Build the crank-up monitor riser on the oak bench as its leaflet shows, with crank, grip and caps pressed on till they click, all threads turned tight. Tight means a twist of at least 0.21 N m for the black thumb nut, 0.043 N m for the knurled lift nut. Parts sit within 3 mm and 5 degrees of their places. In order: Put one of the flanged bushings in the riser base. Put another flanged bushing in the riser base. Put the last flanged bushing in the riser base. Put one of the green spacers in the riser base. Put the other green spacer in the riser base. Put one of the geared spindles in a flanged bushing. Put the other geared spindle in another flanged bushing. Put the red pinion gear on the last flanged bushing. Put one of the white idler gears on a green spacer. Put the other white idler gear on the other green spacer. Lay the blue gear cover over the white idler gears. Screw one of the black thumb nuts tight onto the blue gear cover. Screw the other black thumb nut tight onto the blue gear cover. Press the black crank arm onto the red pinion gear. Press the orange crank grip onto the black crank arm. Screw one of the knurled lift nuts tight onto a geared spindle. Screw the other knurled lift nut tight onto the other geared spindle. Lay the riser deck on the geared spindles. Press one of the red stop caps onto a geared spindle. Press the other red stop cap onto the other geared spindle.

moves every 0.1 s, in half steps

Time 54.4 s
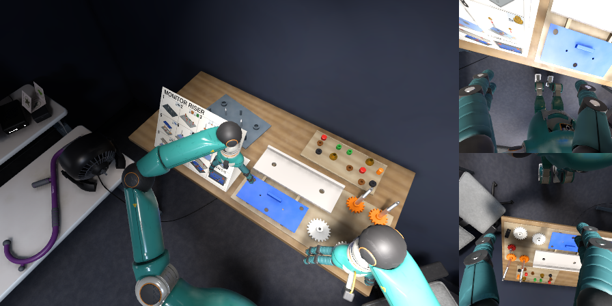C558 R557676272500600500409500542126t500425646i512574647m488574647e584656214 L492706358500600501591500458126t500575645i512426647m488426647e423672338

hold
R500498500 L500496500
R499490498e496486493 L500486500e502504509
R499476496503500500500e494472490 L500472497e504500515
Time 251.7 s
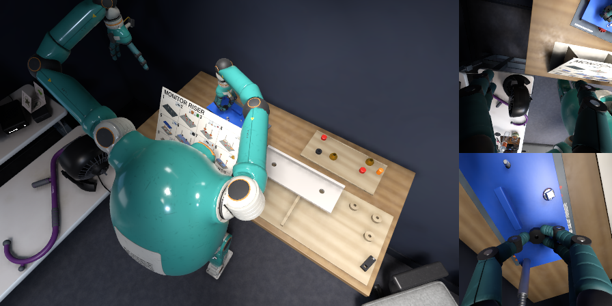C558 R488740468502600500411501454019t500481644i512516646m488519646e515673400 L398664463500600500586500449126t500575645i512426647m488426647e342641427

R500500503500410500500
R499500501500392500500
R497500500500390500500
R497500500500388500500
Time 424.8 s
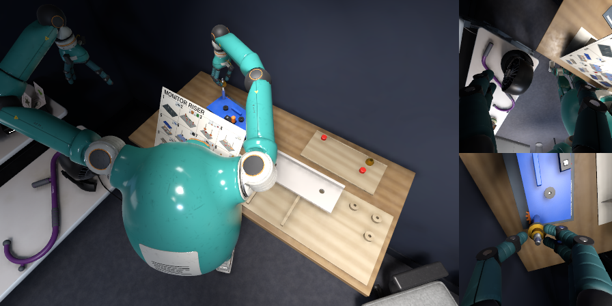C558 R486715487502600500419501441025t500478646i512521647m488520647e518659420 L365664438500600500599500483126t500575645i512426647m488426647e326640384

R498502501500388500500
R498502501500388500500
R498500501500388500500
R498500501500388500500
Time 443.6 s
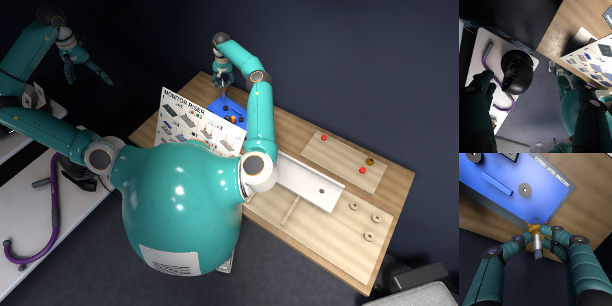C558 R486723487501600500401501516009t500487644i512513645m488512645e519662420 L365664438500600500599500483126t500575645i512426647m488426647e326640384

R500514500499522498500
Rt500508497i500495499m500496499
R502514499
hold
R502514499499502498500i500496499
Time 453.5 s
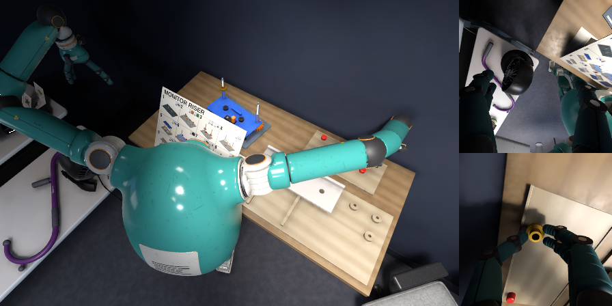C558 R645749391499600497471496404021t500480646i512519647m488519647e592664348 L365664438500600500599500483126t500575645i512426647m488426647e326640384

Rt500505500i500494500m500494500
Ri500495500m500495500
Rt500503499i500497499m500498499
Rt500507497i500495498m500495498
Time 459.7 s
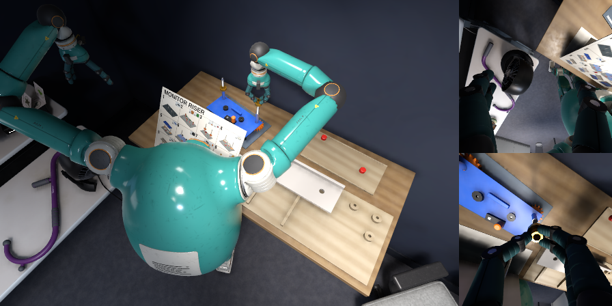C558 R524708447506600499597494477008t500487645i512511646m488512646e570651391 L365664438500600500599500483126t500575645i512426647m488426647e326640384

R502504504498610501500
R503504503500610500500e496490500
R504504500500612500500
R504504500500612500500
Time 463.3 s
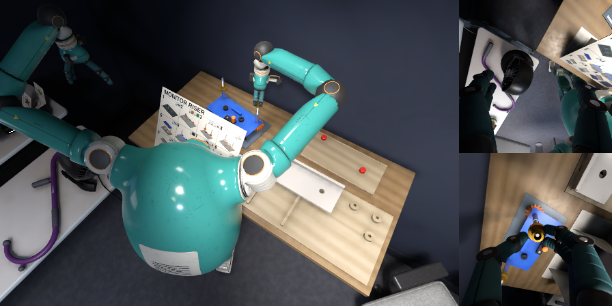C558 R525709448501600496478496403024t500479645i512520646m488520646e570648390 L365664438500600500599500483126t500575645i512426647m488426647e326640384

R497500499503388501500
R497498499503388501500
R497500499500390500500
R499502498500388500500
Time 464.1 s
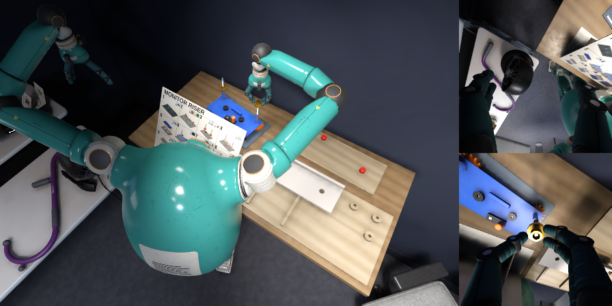C558 R524709447503600500600497496024t500479645i512520646m488520646e572652390 L365664438500600500599500483126t500575645i512426647m488426647e326640384

R502500499501388502500e504506498
R502500499500388500500
R501498497500388500500
R501500497498388501500
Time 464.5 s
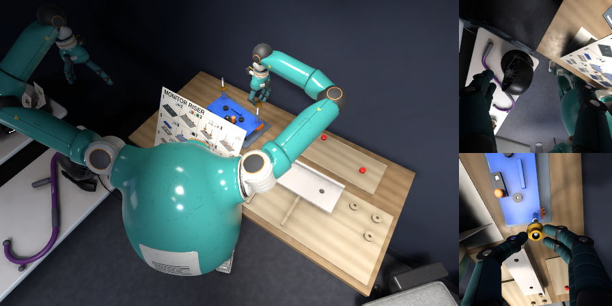C558 R524709446502600500570498571024t500479645i512520646m488520646e573654390 L365664438500600500599500483126t500575645i512426647m488426647e326640384

R502500499498388501500
R503500501498396501500t500504500i500496500m500496500e502504499
R503502501500434500500i500495500m500495500
R500502500t500500501i500499500m500499500
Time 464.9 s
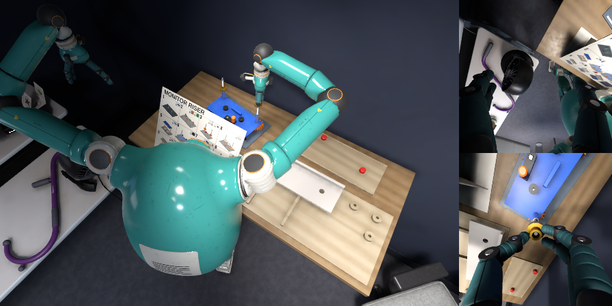C558 R525709446502600500517500598017t500482645i512517646m488516646e573655390 L365664438500600500599500483126t500575645i512426647m488426647e326640384

R500506500500498500500t500508497i500494498m500494498
R500506500500510500500t500502500i500498500m500499500
R500506500500548500500t500507498i500495499m500495499
R498504501500588500500t500511496i500491497m500492497
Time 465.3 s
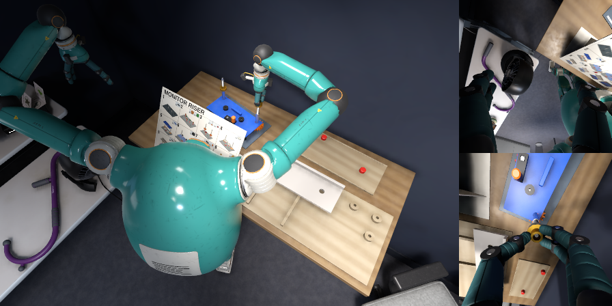C558 R525710447502600500540499592011t500485645i512514646m488514646e573655390 L365664438500600500599500483126t500575645i512426647m488426647e326640384

R498504501500608500500i500493497
R498504501500612500500t500509497i500494498m500493498e497490499
R500504500500612500500t500506498i500496499m500496499
R501502502500612500500t500504499i500497500m500497500
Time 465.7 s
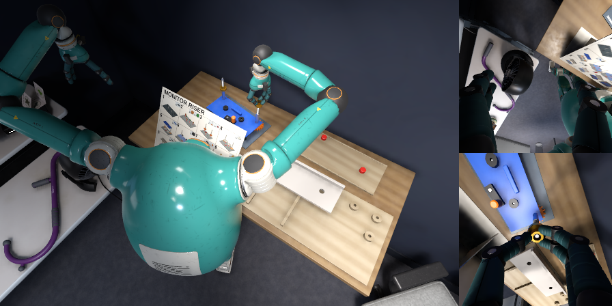C558 R524710447502600500595498532009t500487645i512513645m488512645e573654390 L365664438500600500599500483126t500575645i512426647m488426647e326640384

R501504502498612501500t500503499i500498500m500498500
R499504503500610500500t500502499i500499500m500499500e497488499
R501504502500612500500t500501499
R501504502500612500500i500500501m500501500
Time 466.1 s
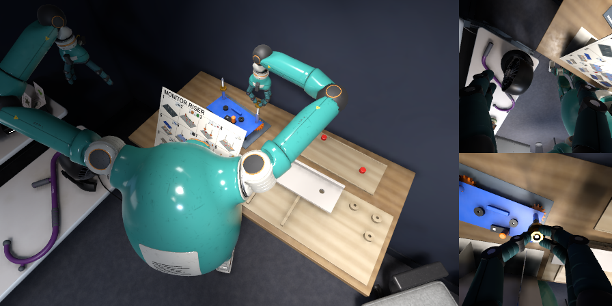C558 R524711447501600500588499453010t500485645i512513646m488512646e572652390 L365664438500600500599500483126t500575645i512426647m488426647e326640384

R503504501500612500500t500501500i500501501
R501504502500612500500t500501500m500501501
R501504502500612500500e497490499
R503504501500610500500
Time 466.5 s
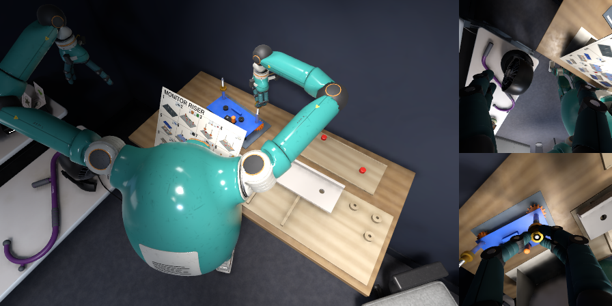C558 R525711447502600500524499403011t500485645i512513646m488514646e572650390 L365664438500600500599500483126t500575645i512426647m488426647e326640384

R502506499500612500500t500501500i500502500
R502506499500612500500t500500499e498488496
R502506499500610500500t500499500
R502506499500612500500m500501500
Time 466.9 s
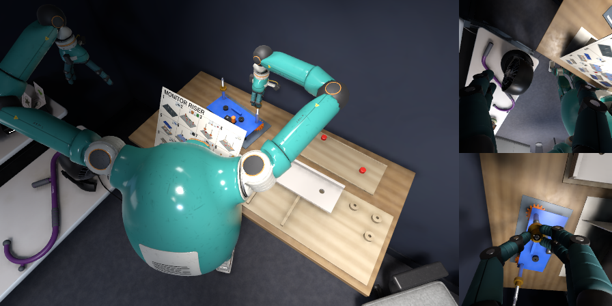C558 R525711447501600500445501416013t500484645i512514646m488513646e571648389 L365664438500600500599500483126t500575645i512426647m488426647e326640384

R504506498500612500500t500502499i500499500m500500501
R502506499500610500500t500505498i500497499m500498499e497486497
R502506499498612501500t500506498i500496499m500497499
R502506499498612501500m500496499
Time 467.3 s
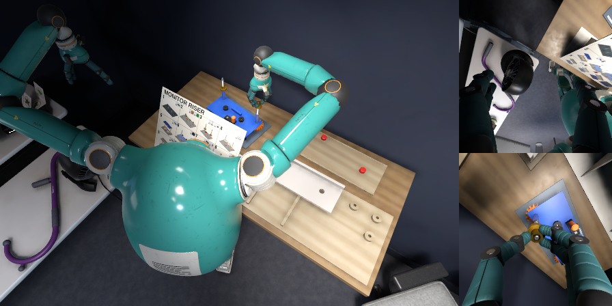C558 R525712447501600500401501484011t500485644i512513645m488513646e571646389 L365664438500600500599500483126t500575645i512426647m488426647e326640384

R502504499499612498500
R499504498499604498500
R499504498500566500500
R500504500500524500500t500504499i500498500m500498500
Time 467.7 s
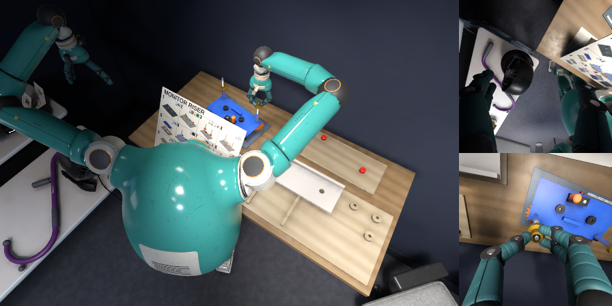C558 R525712447501600500409501542010t500485645i512513645m488513646e570644388 L365664438500600500599500483126t500575645i512426647m488426647e326640384

Rt500503499
Ri500499500
Rt500502500m500499500
R502500499t500501500i500499500
R502498499500490500500t500499500i500501500m500501500
R500496500500452500500t500498500i500502500m500502500
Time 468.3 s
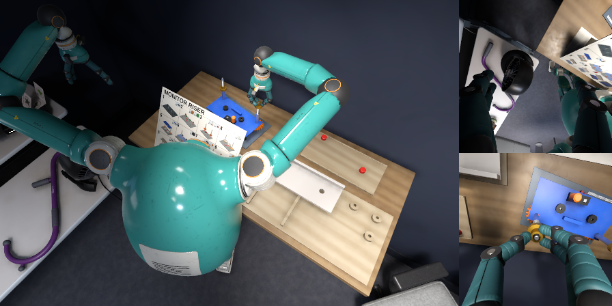C558 R525712447501600500409501541012t500485645i512513646m488513646e571644388 L365664438500600500599500483126t500575645i512426647m488426647e326640384

R498496501500412500500t500497500i500504500m500504500e499502503
R499498503500392500500t500497500m500504500
R499498503500386500500
R501500502500388500500i500502500m500502500
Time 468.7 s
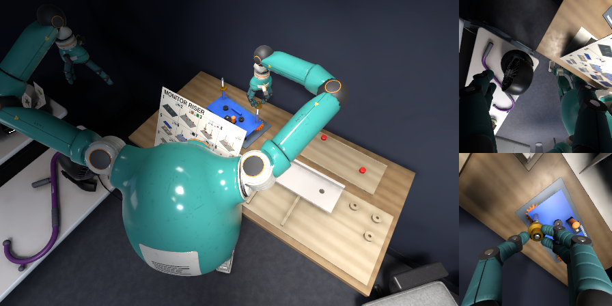C558 R525711447501600500405501469019t500481645i512517646m488517646e571646389 L365664438500600500599500483126t500575645i512426647m488426647e326640384

R501500502500390500500t500498500i500502500m500502500
R498500501500390500500i500502500e501506502
R498500501500388500500m500502500
R498500501500388500500
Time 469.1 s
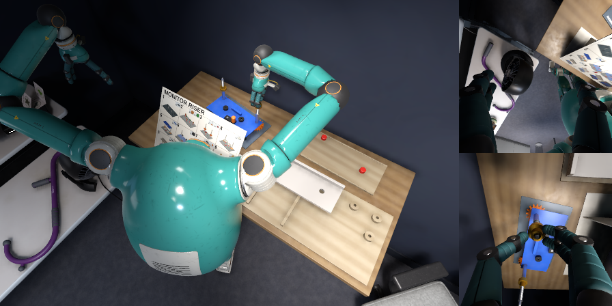C558 R525711447501600500458500409022t500480645i512519646m488519646e571648389 L365664438500600500599500483126t500575645i512426647m488426647e326640384

R498502501500388500500i500501500
R498500501501388502500e504506498
R499500498500388500500
R499500498502388499500
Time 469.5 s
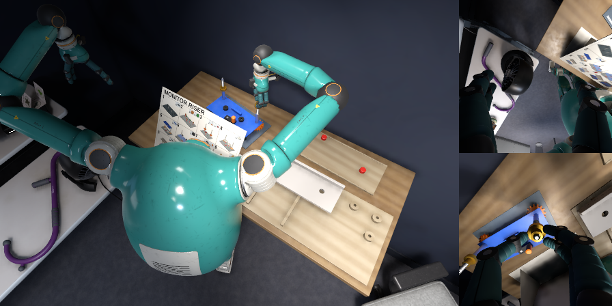C558 R525711447501600500539499408023t500479645i512520646m488520646e572650390 L365664438500600500599500483126t500575645i512426647m488426647e326640384

R499502498500388500500
R500500500500388500500
R500500500500388500500e504506498
R499500498500390500500
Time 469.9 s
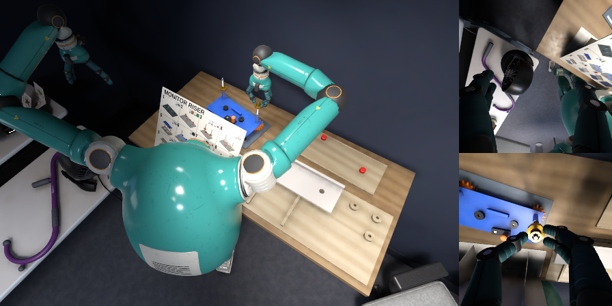C558 R525711447502600500594498466023t500479645i512520646m488520646e572653390 L365664438500600500599500483126t500575645i512426647m488426647e326640384

R499500498500388500500
R499500498500388500500
R501500497500386500500e504506498
R502500499500388500500
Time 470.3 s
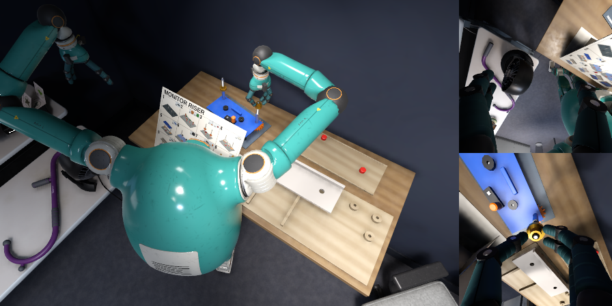C558 R524711447502600500589499546023t500479645i512520646m488520646e573654390 L365664438500600500599500483126t500575645i512426647m488426647e326640384

R502500499500388500500
R502500499500390500500
R502502499500396500500t500504500i500497500m500497500e502504499
R500502500498436501500i500496500m500496500
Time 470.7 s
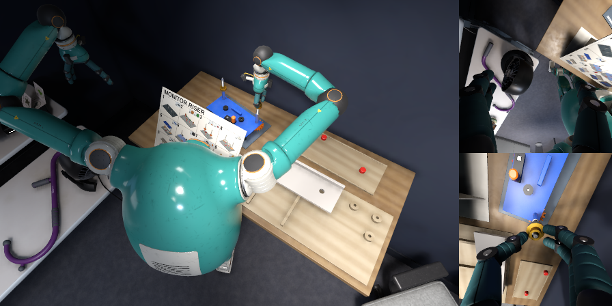C558 R525711447502600500528499596022t500480645i512519646m488520646e573656390 L365664438500600500599500483126t500575645i512426647m488426647e326640384

R500502500t500504500
R500504500t500503499
R500506500500510500500t500511496i500493498m500493498
R500506500500548500500t500517492i500487495m500487495
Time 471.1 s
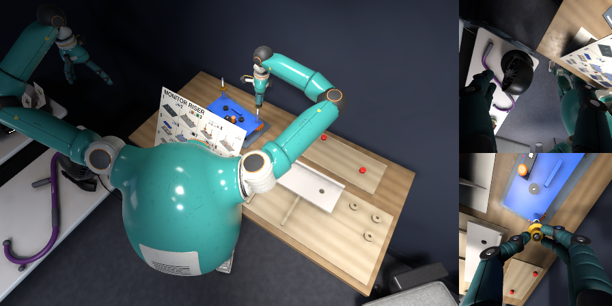C558 R525712446501600499521500598013t500485644i512516646m488515646e573656390 L365664438500600500599500483126t500575645i512426647m488426647e326640384

R498504501500588500500t500510496i500491497m500492497
R498504501500606500500t500507498m500495499
R498504501500612500500e497490499
R498504501500612500500
